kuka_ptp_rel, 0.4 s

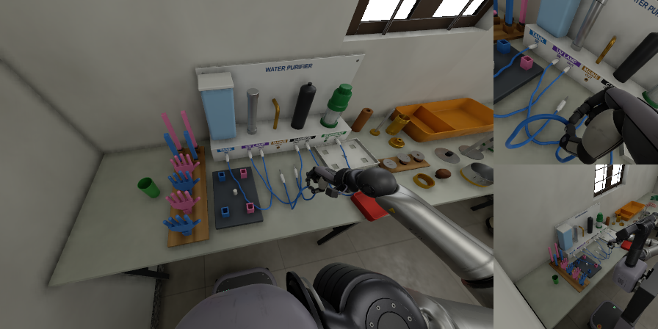R joints 105 117 72 138 83 50 -151, 353 -271 139, 1 34 -94, 100 -2 0, 0, tips 15 28 91, 16 42 92, 6 38 53, -8 36 48. Torso joints 809. Base. Head -11 53. Camera 122 -17 623, 59 -11 -80, -19 -98 0

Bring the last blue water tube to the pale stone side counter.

PTP_REL {A1 -3.69, A2 6.53, A3 -7.43, A4 2.29, A5 -6.02, A6 -6.91, A7 -4.38}
